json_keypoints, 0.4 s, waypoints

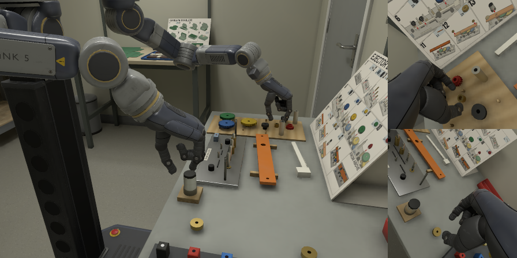R 407 -271 136, 0 0 -100, 87 50 0, 12, tips 15 28 124, 15 67 126, 6 43 74, -10 41 66, -21 39 59. L 598 243 41, 0 -1 -100, -100 0 0, 15, tips 15 -26 124, 15 -68 125, 6 -43 74, -10 -40 66, -22 -39 59. Base. Camera 545 -718 426, -22 88 -42, 97 24 -2
{"right": {"points": [407.1, -271.2, 256.4, 393.0, -278.8, 136.4, 420.9, -262.7, 136.4], "thumb": [14.7, 27.6, 123.8], "index": [15.0, 66.5, 125.6], "middle": [6.3, 43.2, 73.8], "ring": [-10.0, 40.6, 65.6], "little": [-21.1, 38.8, 59.2]}, "left": {"points": [598.2, 243.6, 160.8, 580.6, 242.6, 40.9, 615.5, 242.6, 40.8], "thumb": [15.2, -25.8, 124.4], "index": [15.5, -68.1, 125.4], "middle": [5.8, -43.3, 73.9], "ring": [-10.2, -40.1, 66.0], "little": [-21.7, -39.0, 59.5]}, "base": [0.0, 0.0, 0.000]}

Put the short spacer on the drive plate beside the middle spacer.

{"right": {"points": [407.1, -271.3, 256.4, 392.8, -279.0, 136.4, 421.1, -262.7, 136.4], "thumb": [15.0, 28.0, 123.8], "index": [14.7, 66.6, 125.5], "middle": [6.3, 42.9, 73.5], "ring": [-10.0, 40.6, 65.2], "little": [-21.2, 39.2, 59.0]}, "left": {"points": [597.6, 242.5, 142.6, 584.5, 241.6, 22.6, 610.8, 241.6, 22.6], "thumb": [15.3, -33.3, 123.1], "index": [15.7, -61.1, 124.1], "middle": [5.7, -43.3, 73.6], "ring": [-10.3, -40.2, 65.8], "little": [-21.1, -38.9, 58.5]}, "base": [-0.2, -0.2, 0.000]}
